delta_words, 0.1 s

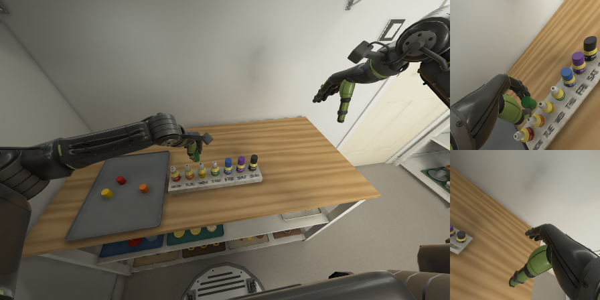R 319 240 419, 0 100 0, -15 0 99, 96, tips 15 -12 123, 21 106 124, 4 106 125, -13 107 122, -28 104 102. L -114 424 393, -1 100 0, -20 0 -98, 21, tips 15 -29 124, 24 -65 125, 6 -64 125, -10 -43 56, -22 -42 51. Base. Camera 1359, 0 71 70, 100 0 0

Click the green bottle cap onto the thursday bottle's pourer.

R right 0t500500500 L right 50 away 2 tipaway 0 close 15t502481494i499510497m500508497r500500500l500500500 B500500500
